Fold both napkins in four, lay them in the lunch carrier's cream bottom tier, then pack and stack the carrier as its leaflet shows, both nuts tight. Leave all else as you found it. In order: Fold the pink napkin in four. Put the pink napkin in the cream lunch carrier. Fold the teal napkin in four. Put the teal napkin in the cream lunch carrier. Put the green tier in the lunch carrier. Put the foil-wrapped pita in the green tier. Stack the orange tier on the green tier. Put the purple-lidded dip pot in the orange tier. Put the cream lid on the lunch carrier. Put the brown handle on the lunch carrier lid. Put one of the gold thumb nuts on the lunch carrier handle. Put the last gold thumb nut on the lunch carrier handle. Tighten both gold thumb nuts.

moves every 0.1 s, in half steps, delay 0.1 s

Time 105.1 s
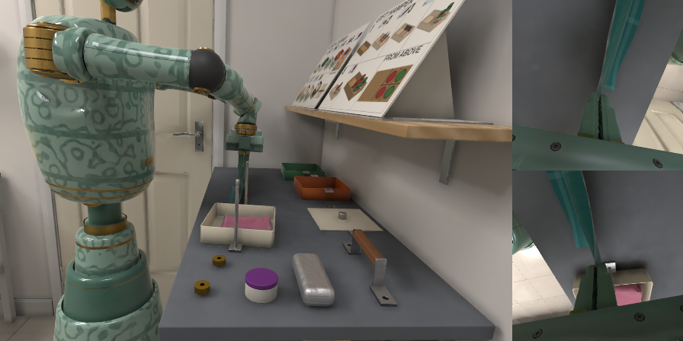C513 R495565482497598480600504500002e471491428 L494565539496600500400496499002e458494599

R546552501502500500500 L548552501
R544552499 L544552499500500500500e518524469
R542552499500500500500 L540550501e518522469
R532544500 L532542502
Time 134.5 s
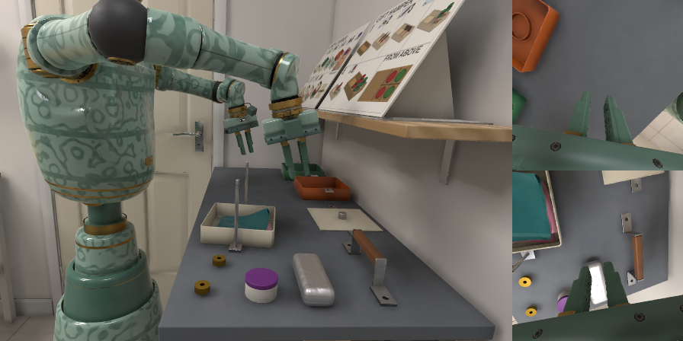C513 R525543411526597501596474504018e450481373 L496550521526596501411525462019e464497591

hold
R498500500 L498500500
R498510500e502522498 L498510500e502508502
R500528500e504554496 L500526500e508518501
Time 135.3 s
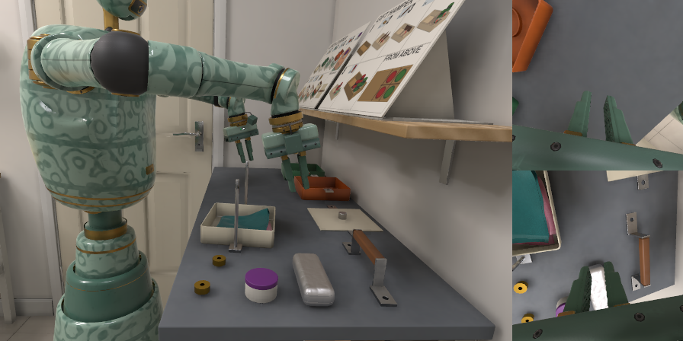C513 R525552412525597501597474504018e450495372 L497559521526597501411524462019e466503591

R498536498e504558494 L498536500e510528503
R500532498e504556494 L498534500e512526503
R500520500e504548494 L500520500e512516503
R498504500e502528498 Le508502503
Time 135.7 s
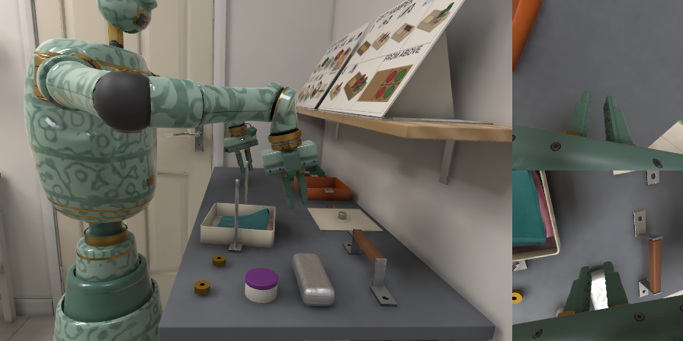C513 R525560411525597501597475503018e451508370 L496567521526597501411524462019e468509592

L498498500
hold
R498502502
hold
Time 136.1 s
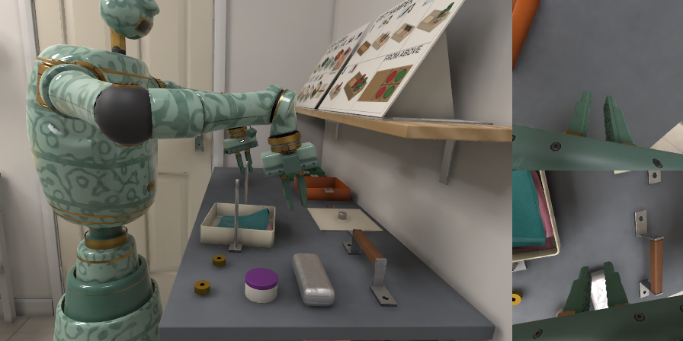C513 R525560411526597501597474503018e451511370 L496568521526597501411524462019e469509592

R501500492498500502540 L503500510498502498525
R502496474498500504540 L510500529498506498500
R503492452497500510540 L520500555498510498500
R507490429495502516524 L531502578496514498500
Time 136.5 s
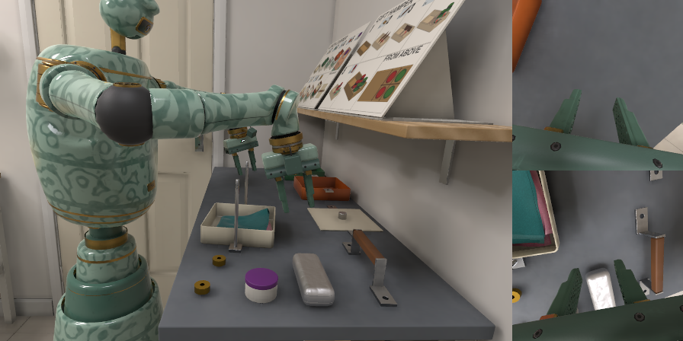C513 R525560409524597500597476504059e451511370 L497568523526596500410525463044e467510595

R510490413493502520500 L538500594494518496500
R510490405491502523500 L539500600494520496500
R508504409491502523500 L539500602496520496500
R507528421493502518500 L539502602496520496500
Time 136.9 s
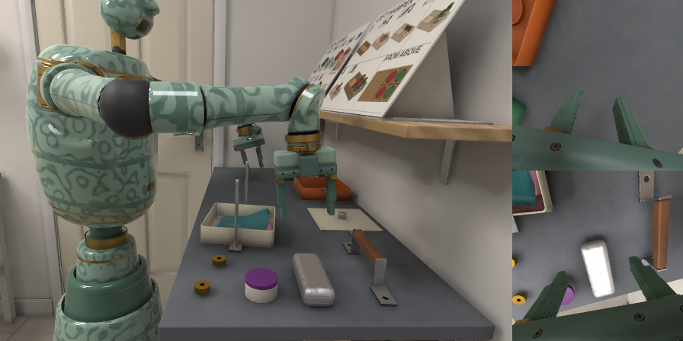C513 R527558392510599496599490503083e453508371 L505568541527596493407525473044e453511608

R506552443495502512500 L539502600496520496500
R504566468 L541500602494520496500
R501564488 L541498600494520496500
R500552496 L541500602496520496500
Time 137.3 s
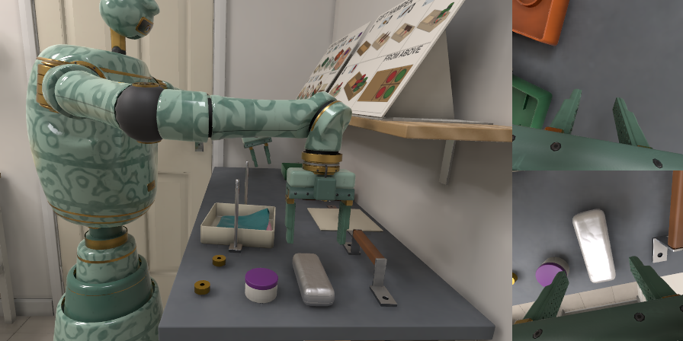C513 R529567380500600493600500502083e456511375 L514569562527595485404526486044e441510616

R500530500 L544504595496518496500
R500512500500500500500 L550510587496516496500
L559514574498512496500
L566522562
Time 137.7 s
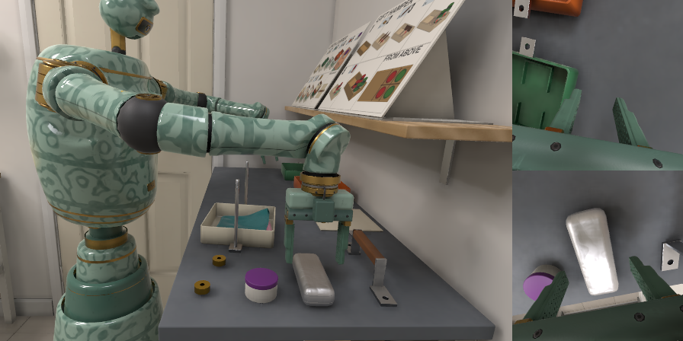C513 R529575379500600493600500502083e456515376 L523570582527594478404527497044e439510617

L561524546
L548520531
L531510516
L514504505
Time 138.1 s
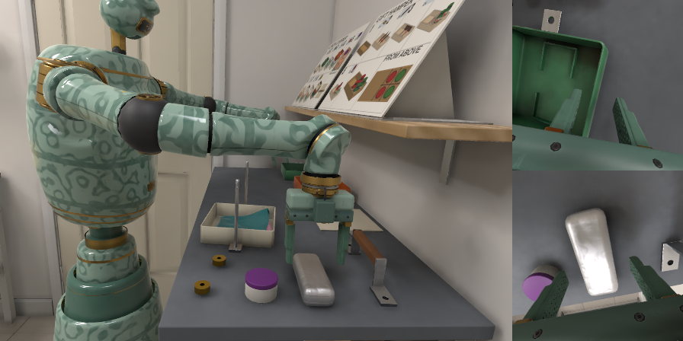C513 R529575379500600493600500502083e457515376 L536575593527593476404527500044e448514611

hold
R498500500
hold
L498508498502500502500
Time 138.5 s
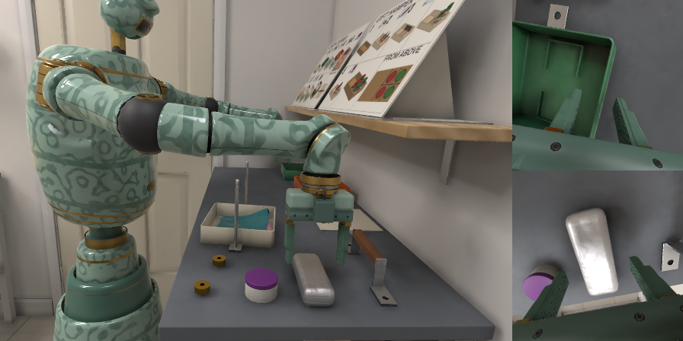C513 R529575379500600493600500502083e456515376 L538575594527593477404528500044e450515610

L498528496502500504500e510502493
L498542496501500514500
L498538500500500534500
L498526500501500542500
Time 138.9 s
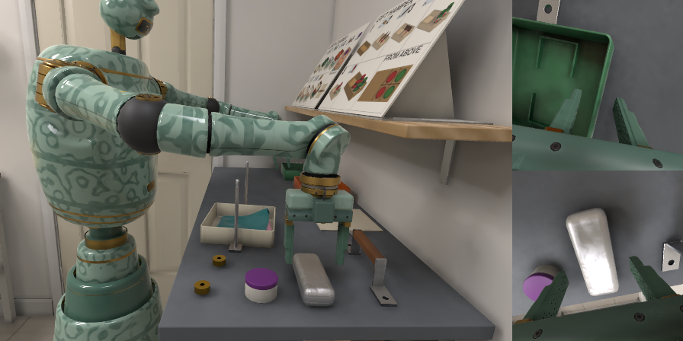C513 R529575379500600493600500502083e456515376 L537580593523595478403523500044e453515607

L500514498500500532500
L498506498501500518500
hold
L498500500
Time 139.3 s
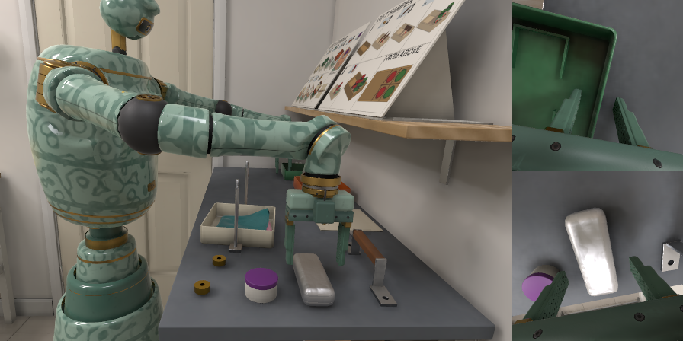C513 R529575379500600493600500502083e456515376 L537584593501597477400501500044e466517594

hold
hold
L500498500500500500460
L498498500500500500460
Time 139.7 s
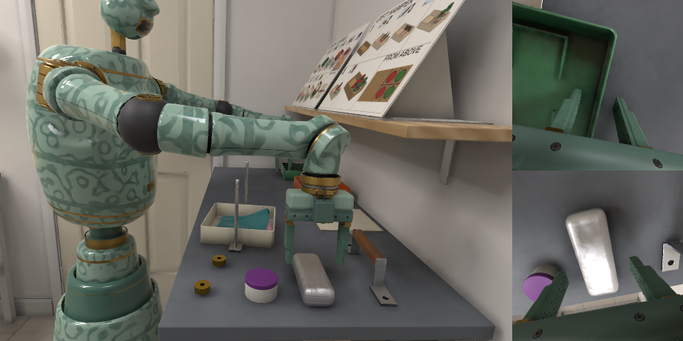C513 R529575379500600493600500502083e456515376 L537584593500598478400500500044e466517593

L498498500500500500476
hold
L500500500
hold
